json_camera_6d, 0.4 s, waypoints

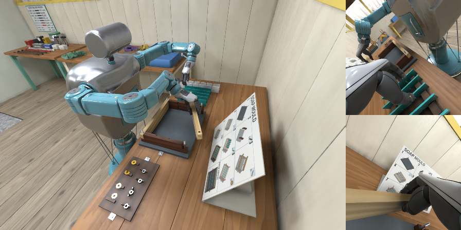R 114 -20 835, 34 78 52, 74 13 -67, 8, tips -4 37 121, 23 52 125, 3 68 129. L 94 -238 1131, 6 74 66, 41 -62 66, 45, tips 15 -17 125, 21 -76 125, 4 -77 125. Base. Camera 660, -7 -78 -63
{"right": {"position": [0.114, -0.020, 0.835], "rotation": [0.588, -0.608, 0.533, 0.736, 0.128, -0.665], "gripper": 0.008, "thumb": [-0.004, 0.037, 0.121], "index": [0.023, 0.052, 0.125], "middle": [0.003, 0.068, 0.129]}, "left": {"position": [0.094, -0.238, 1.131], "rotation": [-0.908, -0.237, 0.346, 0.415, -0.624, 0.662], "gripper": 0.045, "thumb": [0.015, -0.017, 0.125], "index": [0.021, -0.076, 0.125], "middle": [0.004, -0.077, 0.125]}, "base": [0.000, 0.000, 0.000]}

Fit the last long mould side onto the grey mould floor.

{"right": {"position": [0.117, -0.020, 0.835], "rotation": [0.757, -0.507, 0.413, 0.589, 0.253, -0.767], "gripper": 0.000, "thumb": [0.015, 0.069, 0.109], "index": [0.020, 0.039, 0.119], "middle": [0.004, 0.049, 0.121]}, "left": {"position": [0.094, -0.238, 1.131], "rotation": [-0.907, -0.239, 0.346, 0.417, -0.626, 0.659], "gripper": 0.045, "thumb": [0.015, -0.017, 0.125], "index": [0.021, -0.076, 0.125], "middle": [0.004, -0.077, 0.125]}, "base": [0.000, 0.000, 0.000]}
